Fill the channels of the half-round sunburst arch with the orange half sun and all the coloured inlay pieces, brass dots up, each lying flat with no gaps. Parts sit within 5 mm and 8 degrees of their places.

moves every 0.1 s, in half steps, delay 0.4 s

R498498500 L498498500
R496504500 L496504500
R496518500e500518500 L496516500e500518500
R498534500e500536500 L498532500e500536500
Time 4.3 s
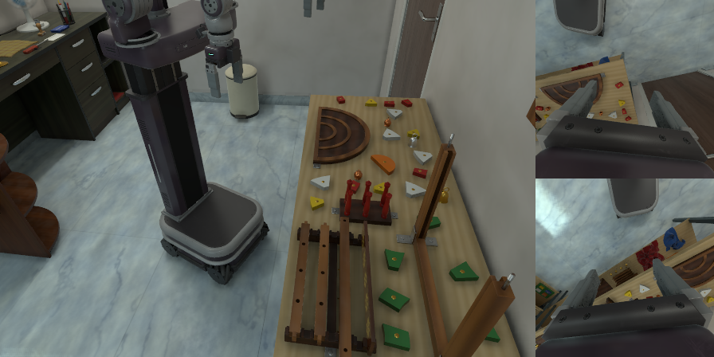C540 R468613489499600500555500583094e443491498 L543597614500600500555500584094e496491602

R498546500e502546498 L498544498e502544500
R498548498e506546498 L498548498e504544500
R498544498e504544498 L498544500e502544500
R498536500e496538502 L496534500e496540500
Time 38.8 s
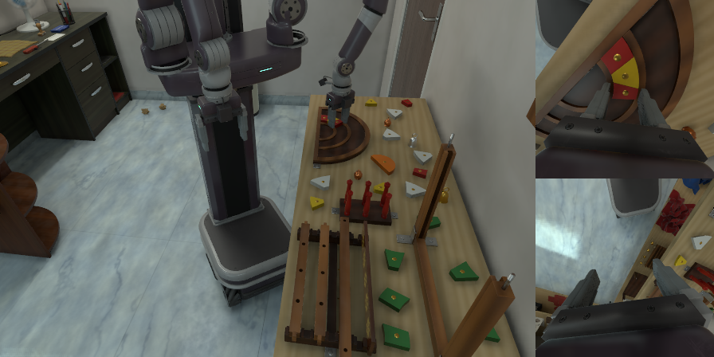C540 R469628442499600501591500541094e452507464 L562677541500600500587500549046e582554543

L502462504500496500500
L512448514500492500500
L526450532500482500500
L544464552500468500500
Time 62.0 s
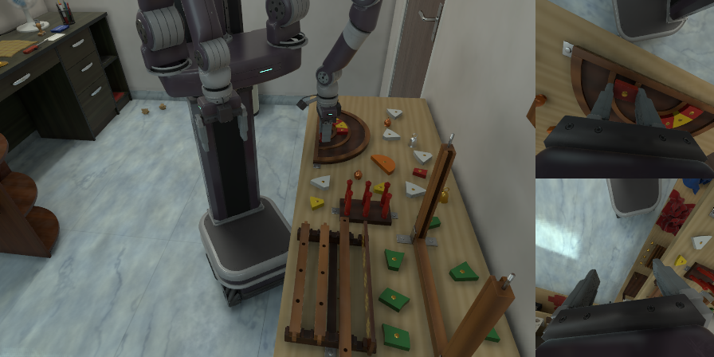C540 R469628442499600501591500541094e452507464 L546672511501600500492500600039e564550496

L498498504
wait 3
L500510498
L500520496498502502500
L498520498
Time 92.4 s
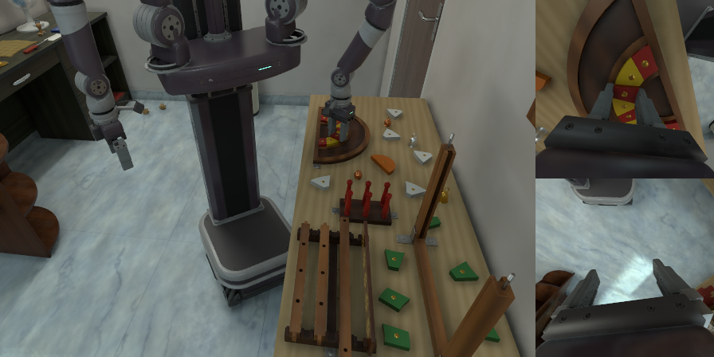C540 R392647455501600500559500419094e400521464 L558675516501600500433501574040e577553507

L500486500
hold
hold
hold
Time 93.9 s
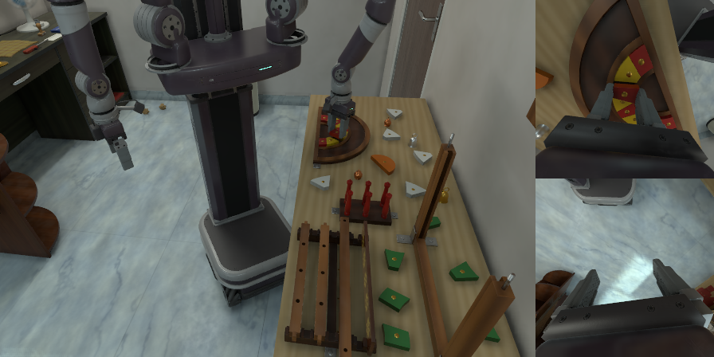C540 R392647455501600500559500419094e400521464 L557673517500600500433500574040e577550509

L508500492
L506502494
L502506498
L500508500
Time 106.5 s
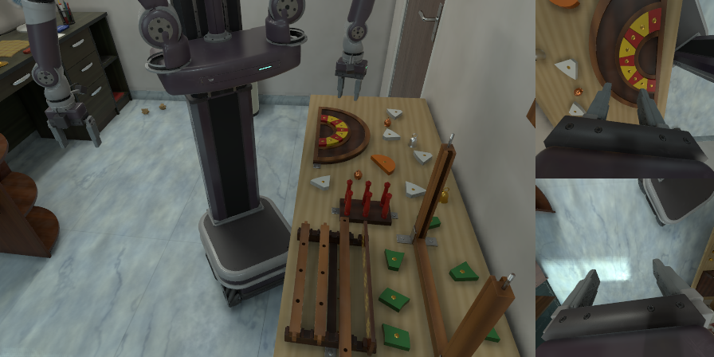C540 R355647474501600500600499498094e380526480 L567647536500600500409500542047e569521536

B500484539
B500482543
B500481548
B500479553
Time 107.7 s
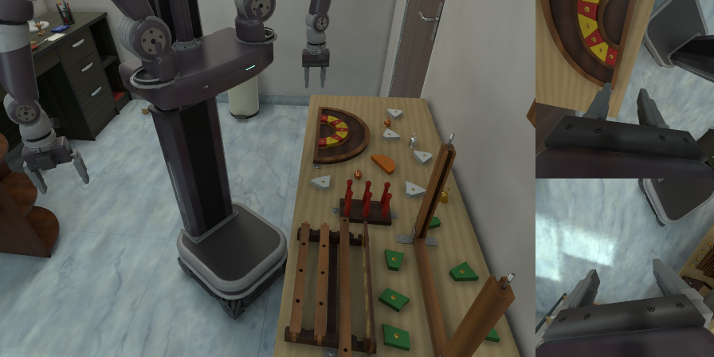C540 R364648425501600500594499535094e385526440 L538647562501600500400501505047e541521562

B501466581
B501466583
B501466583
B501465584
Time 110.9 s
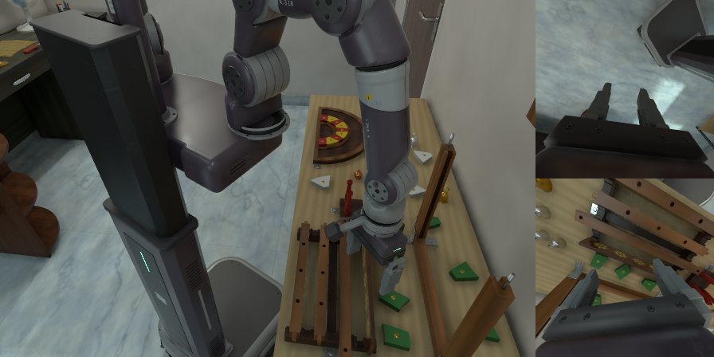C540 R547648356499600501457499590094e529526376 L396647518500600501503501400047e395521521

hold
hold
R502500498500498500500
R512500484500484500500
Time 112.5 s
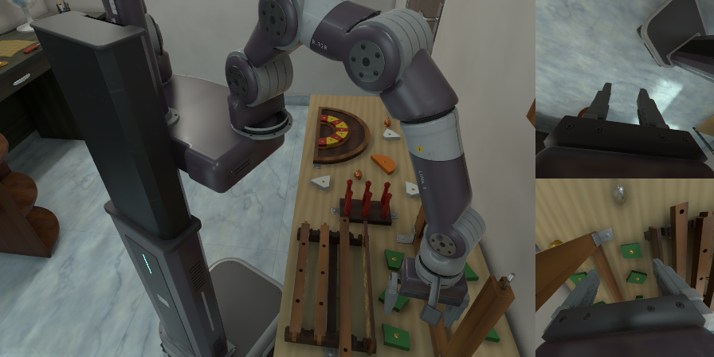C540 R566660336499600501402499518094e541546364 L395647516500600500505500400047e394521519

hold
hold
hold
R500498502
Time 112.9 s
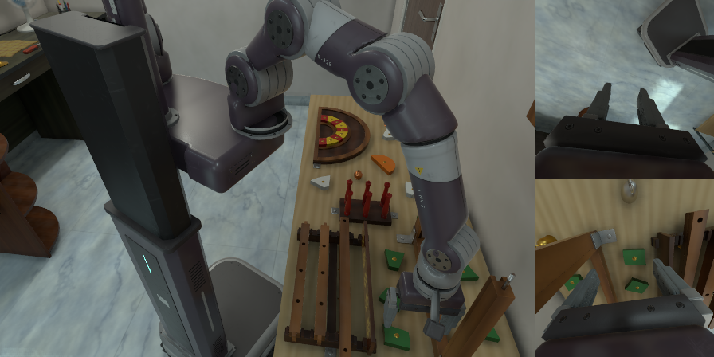C540 R566665336500600500401500516094e541548363 L395647516500600500505500400047e394521519

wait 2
R490512506500500500460
R480528508500500500460
R478540510500500500460
R480544508500500500460
R486542506500500500464
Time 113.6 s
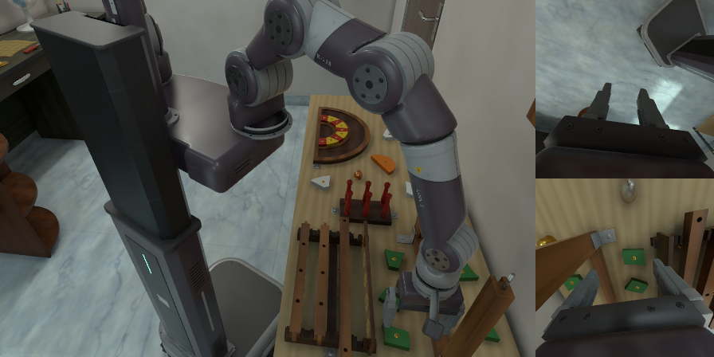C540 R566665336500600500401500516094e541548363 L395647516500600500505500400047e394521519

R494536504
R498526502
R500518502
R500512500
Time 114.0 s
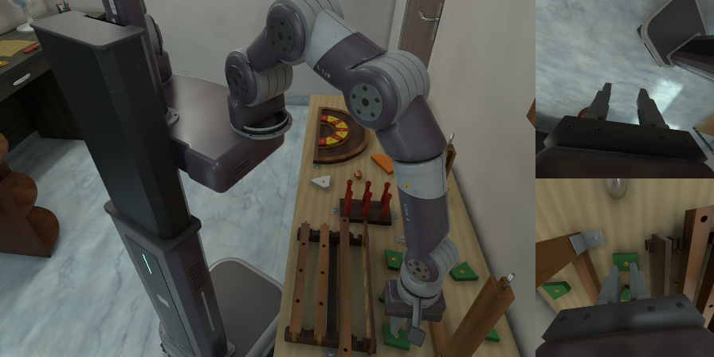C540 R561674338500600501401500516013e541553362 L395647516500600500505500400047e394521519

R500508500
R506506500
R512506498
R518506498
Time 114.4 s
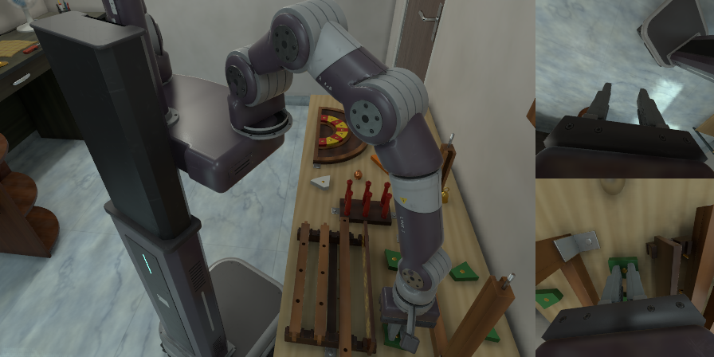C540 R561680338500600500401500516013e541559361 L395647516500600500505500400047e394521519

R520506498
R520506498
R518506498
R512506498
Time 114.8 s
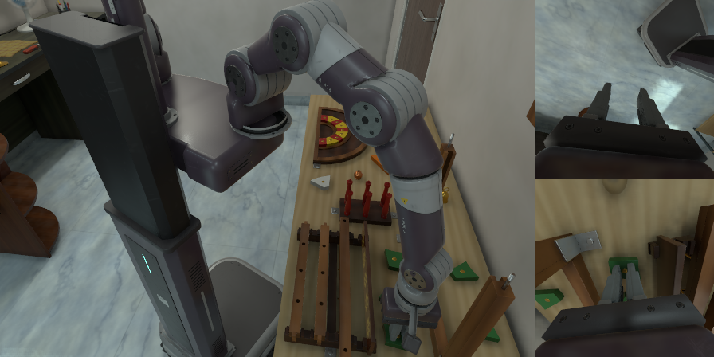C540 R562680338500600501401499516013e542560361 L395647517500600500505500400047e394521519

R508504498
R504500500
R502494500
hold
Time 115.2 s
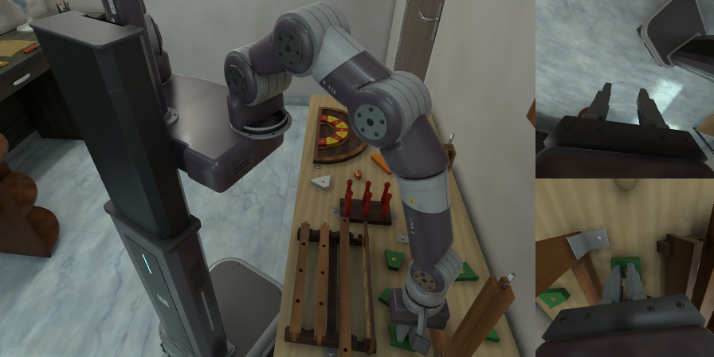C540 R565680337500600500401499516013e543561361 L395647517500600500505500400047e394521519

hold
hold
R500498500500500500540
R500498500500500500540
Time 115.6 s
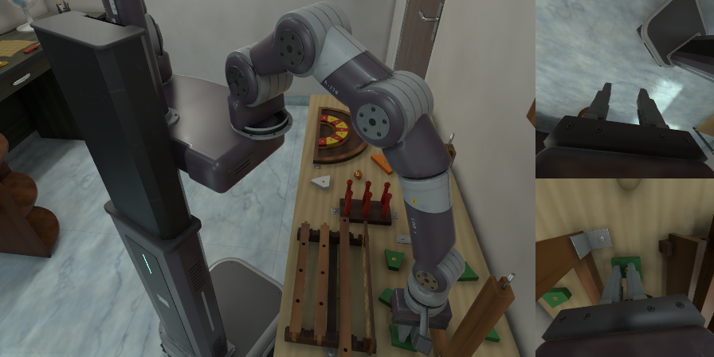C540 R566679337500600500401500516013e543560362 L395647516500600501505501400047e394521519

R500498502500500500535
R500498502
hold
hold
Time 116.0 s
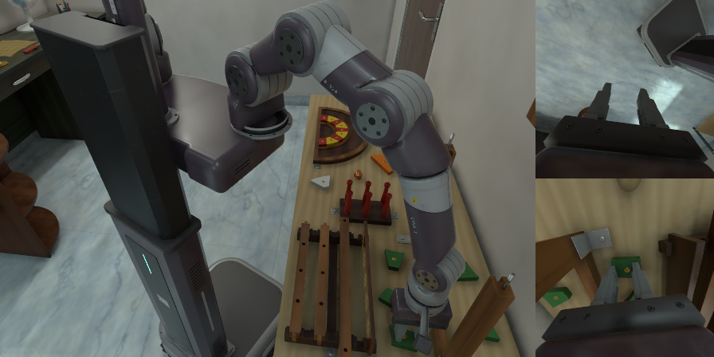C540 R566679337500600500401500516053e543560361 L395647516500600500505500400047e394521519

R498498502
R492498502
R492502502
R496510502
R498512500
R500508500
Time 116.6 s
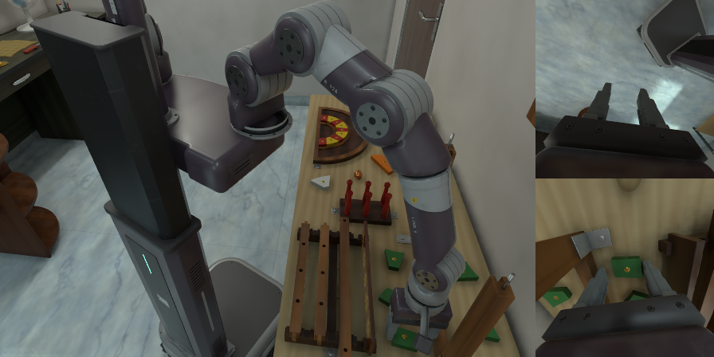C540 R566679337500600500401500516063e543560362 L395647516500600500505500400047e394521519

R500504500
hold
hold
hold
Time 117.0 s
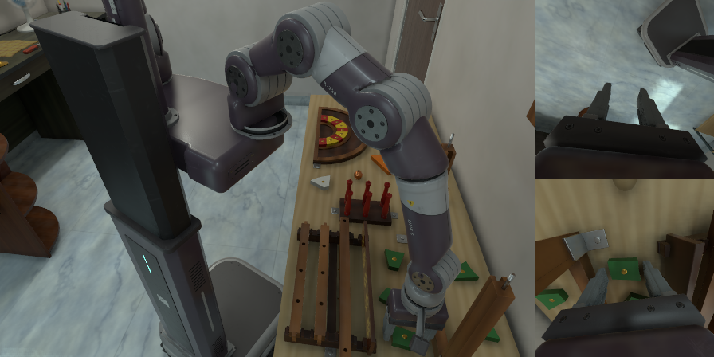C540 R564681337500600501401500516063e543561361 L395647516500600500505500400047e394521519

R500498502500500500482
hold
hold
hold
R498492502
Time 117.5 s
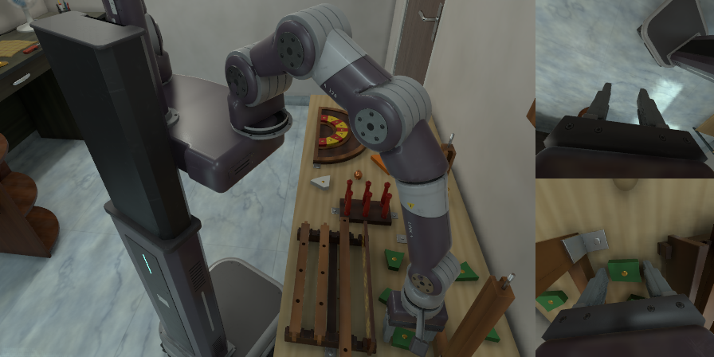C540 R565681337500600500401500516061e543562361 L395647516500600500505500400047e394521519

R498476502498500500495
R500456500
R500436502
R498418502
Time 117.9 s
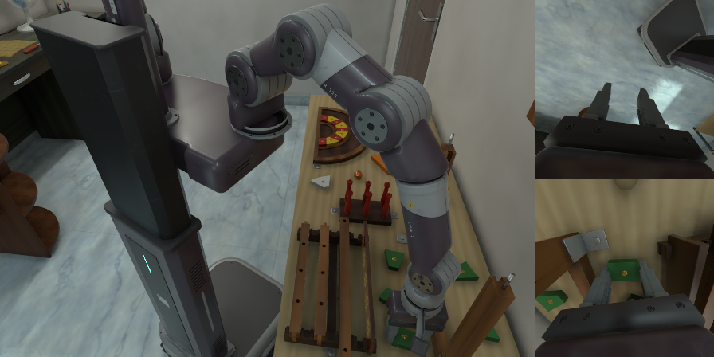C540 R564681338500600501401500516049e543561361 L395647516500600500505501400047e394521519

R498402502
R494398516
R488406540
R480432566
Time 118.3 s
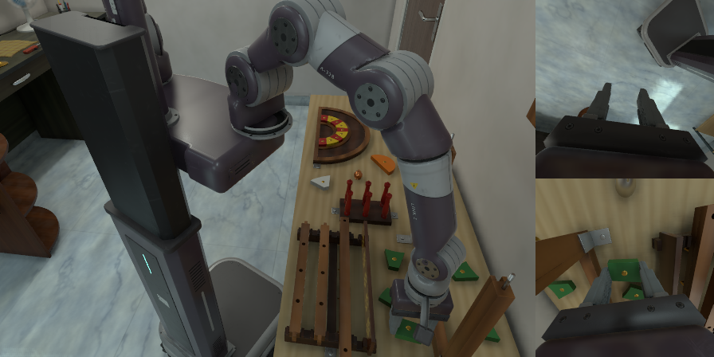C540 R564670337500600499401500516049e542554362 L395647516500600501505501400047e394521519

R471466588
R469488600
R467498606
R467500608
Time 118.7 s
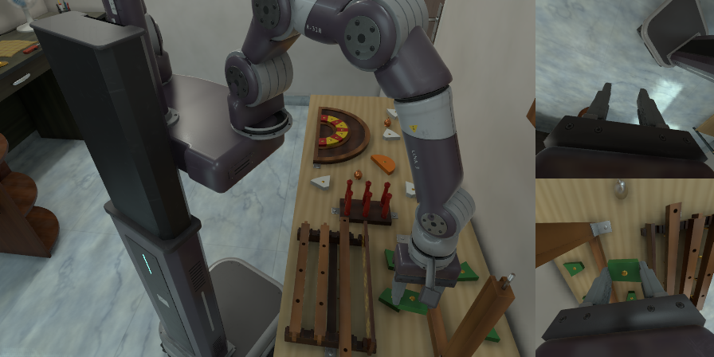C540 R562649345500600499401500516049e537531371 L395647516500600501505501400047e394521519

R467500606504500500500
R467500606
R467502606e498490560
R471502608502502500500e498492566
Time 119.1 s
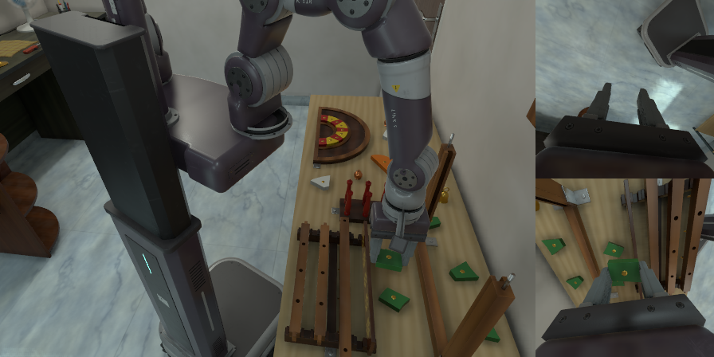C540 R556647365500600499401500516049e536526380 L395647517500600500505501400047e394521519

R475500610502504500500e499492572
R479500610502514500500e499496576
R481500610502528502500e493500582
R485498610502536502500e481500588
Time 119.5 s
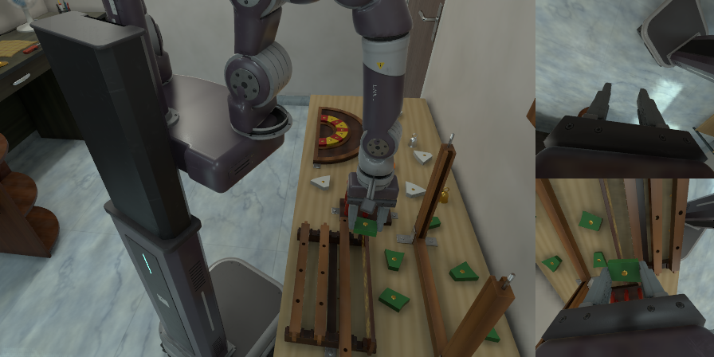C540 R549647387500600499401500516049e535522392 L395647517500600500505500400047e394521519

R487498610500540502500e473502588
R487498610500540502500e471502588
R489496612500540500500e465502584
R489496612500542500500e467502580
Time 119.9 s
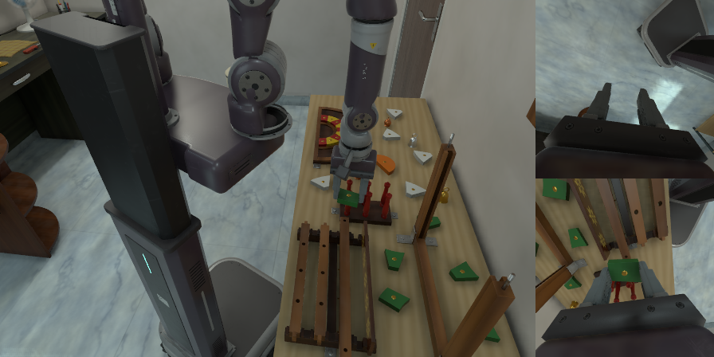C540 R544647411500600500405500531049e537521409 L395647517500600500505500400047e394521519

R491496610502540500500e465504572
R493498612502540500500e476506568
R497498612502542500500
R503498612502540500500
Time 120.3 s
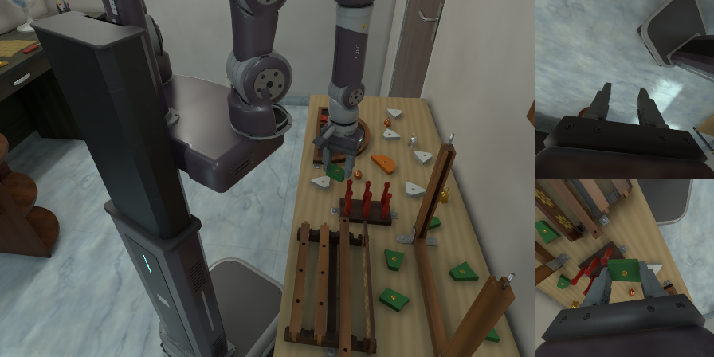C540 R541648434499600499419500558049e534521428 L395647517500600500505500400047e394521519

R505498612502540502500
R505498610502540502500
R507500610504540500500
R507508608504542500500
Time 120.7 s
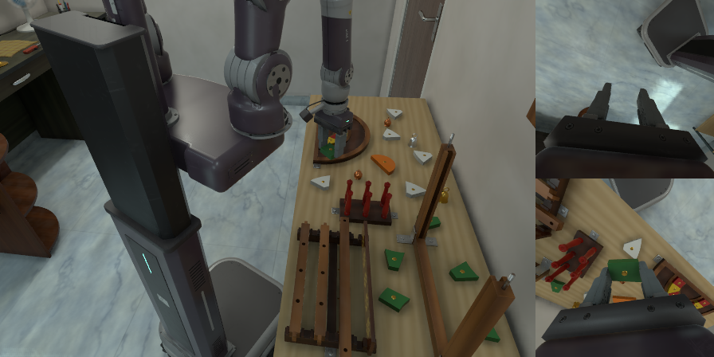C540 R541647461500600499443501582049e527523447 L395647517500600500505500400047e394521519

R505522602502542500500
R505544582502538500500
R504568550502536500500
R502576524504528500500
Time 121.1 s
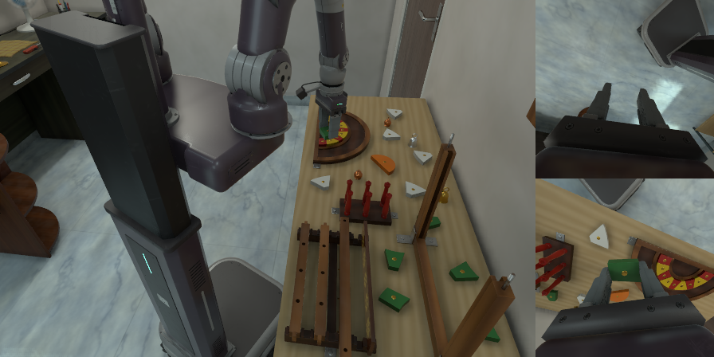C540 R543648484500600499470501596049e526528459 L395647517500600500505500400047e394521519

R500570506504518500500
R500554498502510500500
R500538498
R500522498
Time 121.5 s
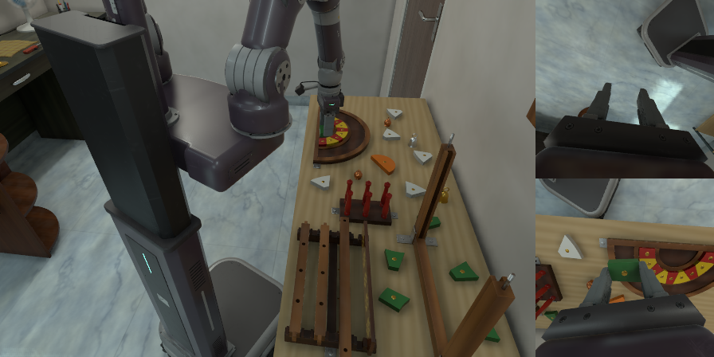C540 R543659496499600499494501600049e527539467 L395647517500600500505500400047e394521519

hold
hold
hold
hold
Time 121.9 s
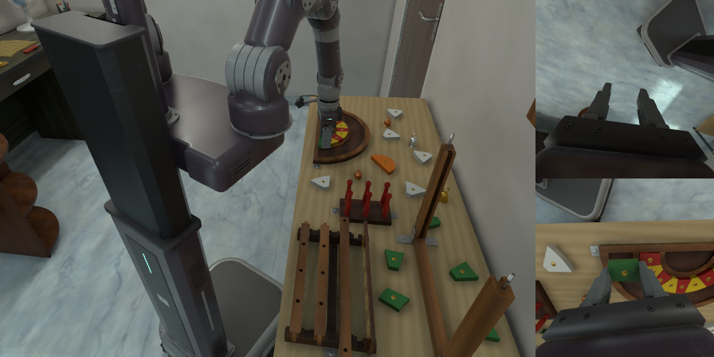C540 R543670497499600500500500600049e528549470 L395647517500600500505500400047e394521519

hold
R500500496
hold
R500498496
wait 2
R502512492500500498500
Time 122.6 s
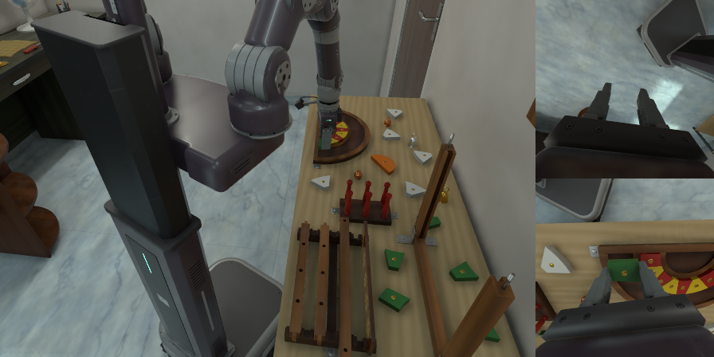C540 R543670497499600500500500600049e529550470 L395647517500600500505500400047e394521519

R502524488
R500524492
R500516496
R500512498
R500512498
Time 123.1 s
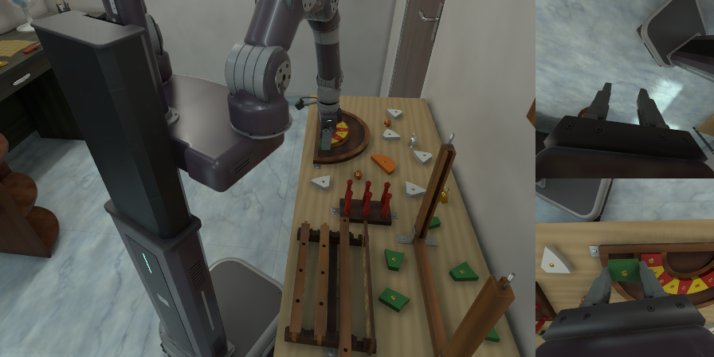C540 R544671496500600499500501600049e529551470 L395647517500600500505500400047e394521519

R498510498502502500500
R498506498
R498506498500502500500
R498504498
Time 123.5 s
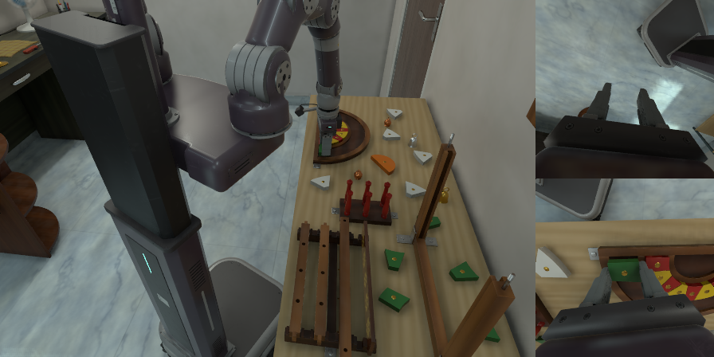C540 R544676495500600500500500600049e529555471 L395647517500600500505500400047e394521519

R500502498
hold
hold
R500500498500500500510
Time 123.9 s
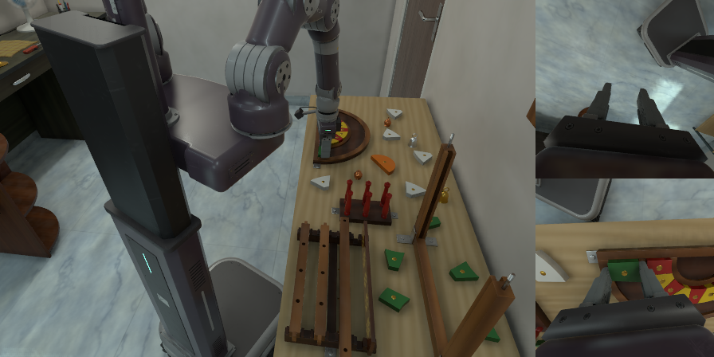C540 R543678495500600500502500600049e529557472 L395647517500600500505500400047e394521519

hold
R502498500
R502494502
R500490502
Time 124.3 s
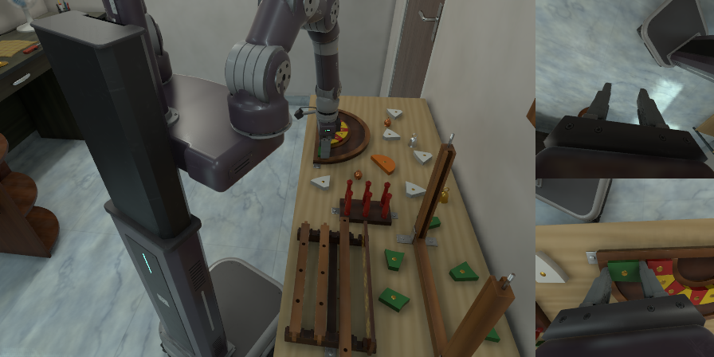C540 R543678495500600500502500600049e529557472 L395647517500600500505500400047e394521519

R500488502502500498492
R502482500
R500474498
R500462492500498500500
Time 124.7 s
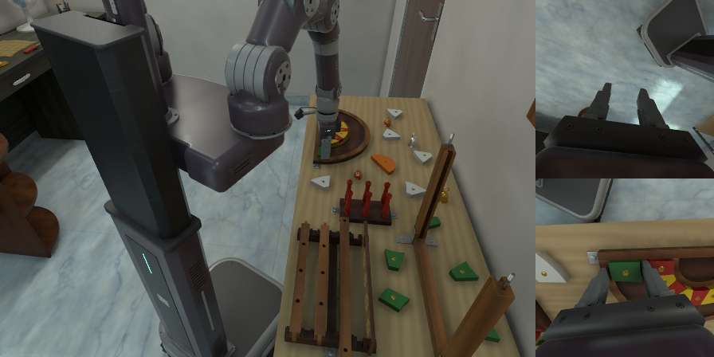C540 R543678495500600499502501600059e529557472 L395647517500600500505500400047e394521519

R498450484500496500500
R494454462500490502500
R488468434500482502500
R487482412500478500500
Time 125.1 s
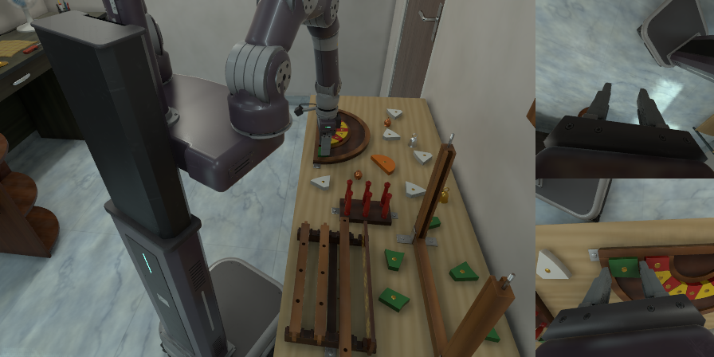C540 R543674495500600500502500600051e529553471 L395647517500600500505500400047e394521519

R485492402498476500500
R485498404498478500500
R485500408500478502500e508490456
R487500420500480502500e504494456
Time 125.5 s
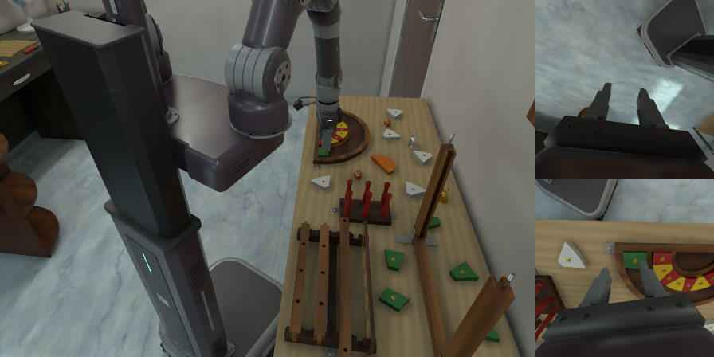C540 R541665485500600500491500600051e529541463 L395647517500600500505500400047e394521519

R490500440498486500500e500498466 Le502500500
R494500462498492500500e502498480 Le500500504
hold
hold
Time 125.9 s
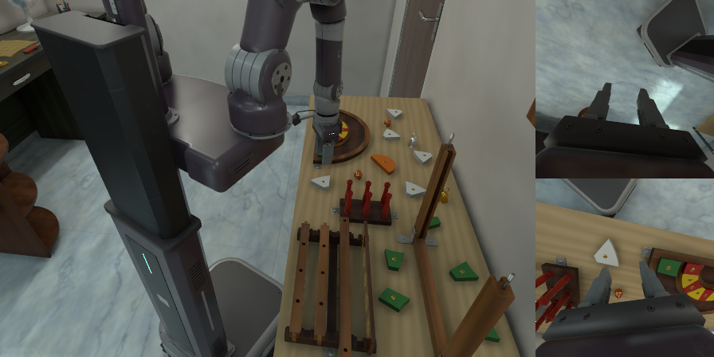C540 R538664465500600500475500597051e530538454 L395647517500600500505500400047e394521519

R500500498
hold
hold
R500516496500500500511
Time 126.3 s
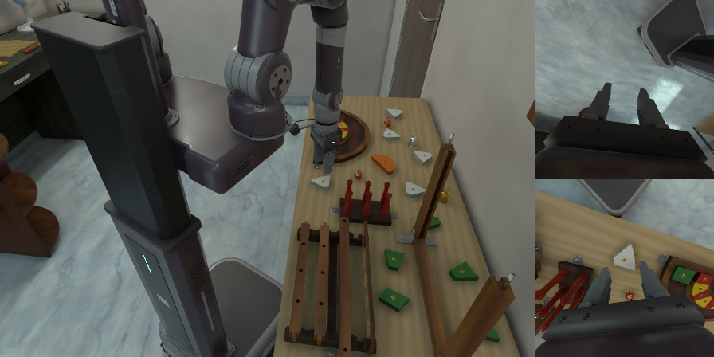C540 R537664459500600500470500595051e530538451 L395647517500600500505500400047e394521519

R500536494
R498548496
R498552496e520550520
R500546498e518544516 Le500500502
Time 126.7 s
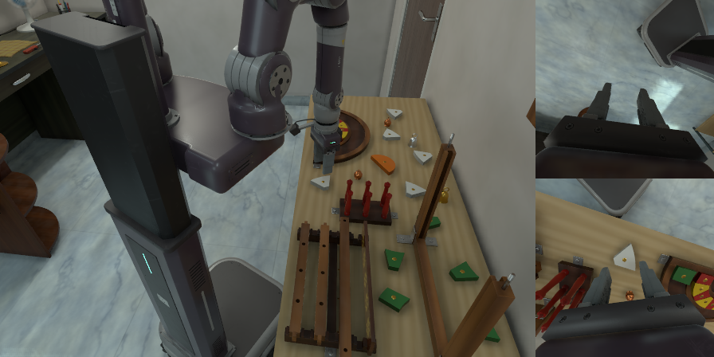C540 R537664459500600500470500595051e530538451 L395647517500600500505500400047e394521519

R500538498502500500500
R500526498
R500516498
R500508498
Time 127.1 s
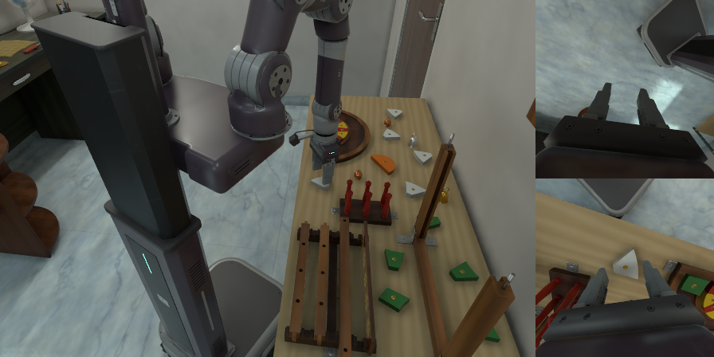C540 R536676458499600499470501595062e534550455 L395647517500600500505500400047e394521519

R500502498
hold
hold
R500498498500500500482
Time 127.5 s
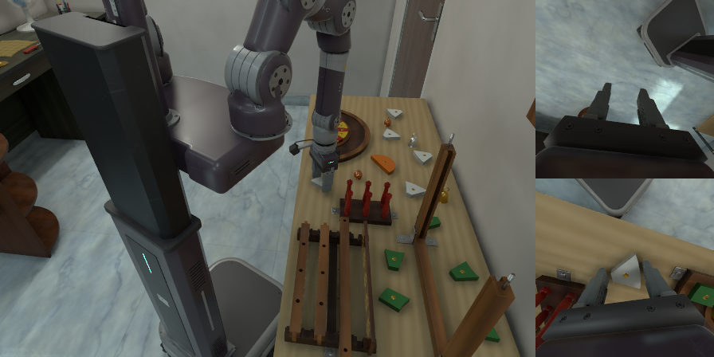C540 R536681458499600500470500595062e535554456 L395647517500600500505500400047e394521519

hold
hold
hold
hold
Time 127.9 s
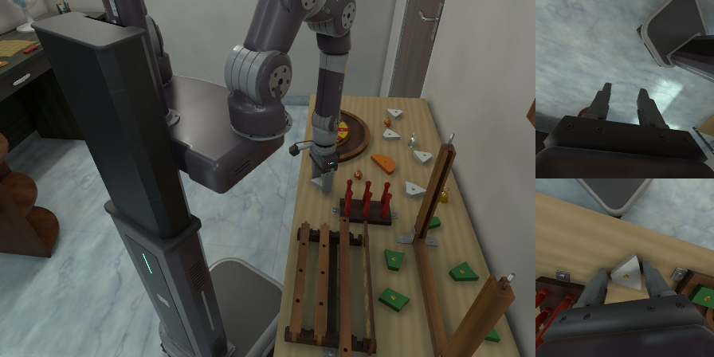C540 R536681458499600500470500595062e535554456 L395647517500600500505500400047e394521519

R500500500500500500495e510500512
Re522500526 Le496500504
Re526502530 Le498500500
hold
hold
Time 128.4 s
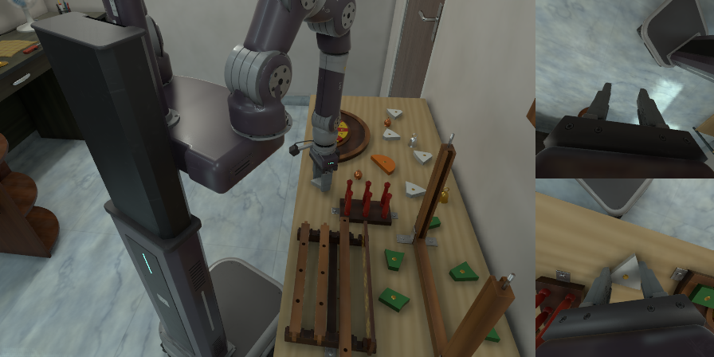C540 R536681458499600500470500595048e536554457 L395647517500600500505500400047e393521519

hold
hold
hold
hold
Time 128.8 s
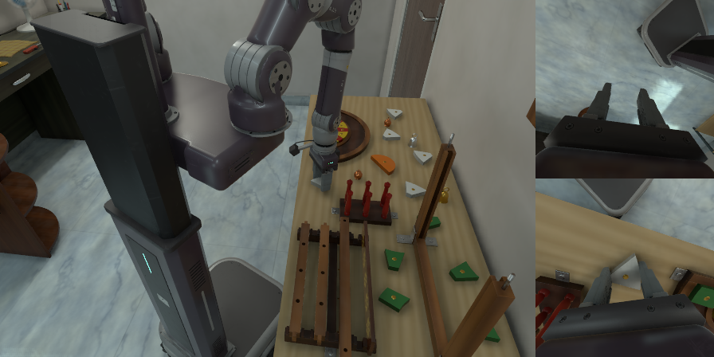C540 R536681458499600500470500595048e539554461 L395647517500600500505500400047e393521520

hold
R500494498
R500488498
R500480498
R500472498
R500466500
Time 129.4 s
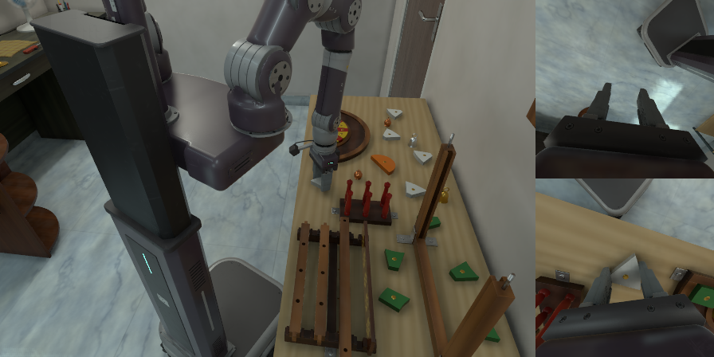C540 R536681458499600500470500595048e539554461 L395647517500600500505500400047e393521520

R502462502500496500500
R506460508500476500500
R508464514500452500500
R510470520500434500500
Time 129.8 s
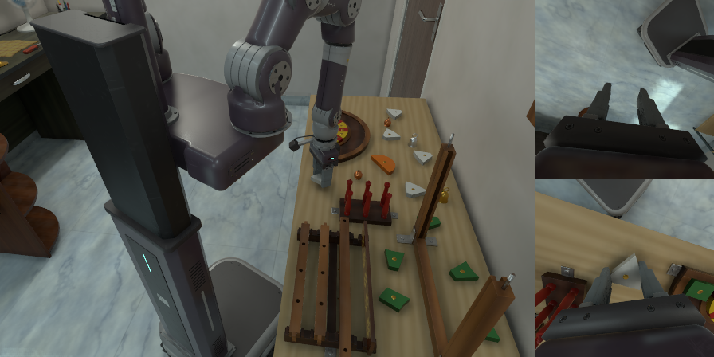C540 R536675458500600500470500595048e538548460 L395647517500600500505500400047e393521520

R512474526500428500500
R516480530500426500500
R518488534500426500500
R516494534500426500500
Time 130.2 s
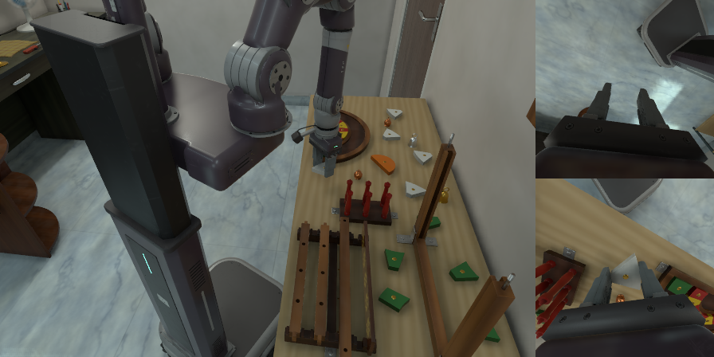C540 R538668460500600500447500585048e537542459 L395647517500600500505500400047e393521520

R518496534500426500500
R518498534500426500500
R518500534500426500500
R518498534502430500500
